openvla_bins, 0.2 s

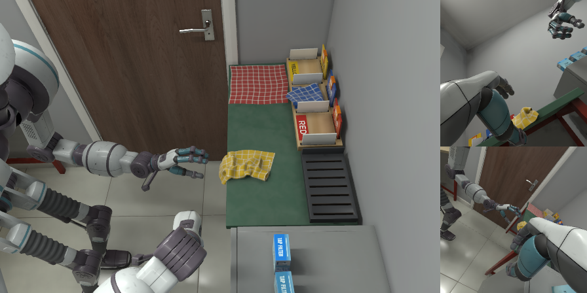R -79 264 996, 8 62 78, 4 -78 62, 36, tips 21 30 153, 30 86 154, 6 86 155. L -70 77 1364, 97 24 4, -18 56 81, 96, tips 21 1 153, 30 -116 154, 6 -116 154. Base. Camera 1125, -8 -62 -78

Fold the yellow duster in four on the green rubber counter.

128 128 128 128 128 128 77 128 128 128 128 128 128 128 128 128 128 129 132 124 131 118 205 128 128 128 128 128 128 128 128 128 128 128 128
